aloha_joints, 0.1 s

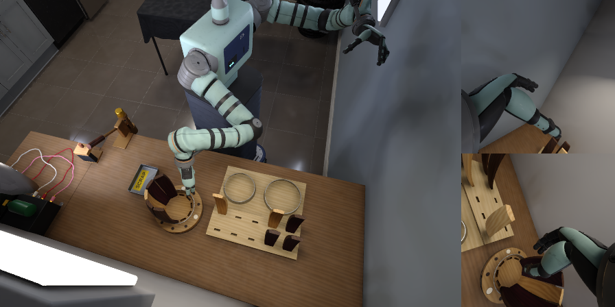R joints 67 11 87 128 -11 -127 -23, 238 -557 290, -24 2 -97, 65 -74 -17, 34, tips 13 16 105, 18 63 105, 4 62 105. L joints 74 38 -27 93 87 -52 94, 540 -20 603, -4 -98 -22, -99 7 -15, 81, tips 13 10 103, 18 -89 104, 3 -89 105. Torso joints 382. Base. Camera 581 -717 1115, -31 37 -88, 82 57 -5
[1.287, 0.656, -0.473, 1.615, 1.512, -0.915, 1.647, 1.00, 0.013, 0.010, 0.103, 0.018, -0.089, 0.104, 0.003, -0.089, 0.105, 1.168, 0.187, 1.519, 2.230, -0.193, -2.211, -0.399, 0.42, 0.013, 0.016, 0.105, 0.018, 0.063, 0.105, 0.004, 0.062, 0.105, 0.382, 0.000, 0.000, 0.000]

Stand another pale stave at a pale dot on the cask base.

[1.286, 0.656, -0.473, 1.615, 1.513, -0.915, 1.646, 1.00, 0.013, 0.010, 0.103, 0.018, -0.089, 0.104, 0.003, -0.089, 0.105, 1.196, 0.095, 1.464, 2.157, -0.324, -2.100, -0.076, 0.42, 0.013, 0.016, 0.104, 0.018, 0.063, 0.105, 0.004, 0.062, 0.105, 0.382, 0.000, 0.000, 0.000]
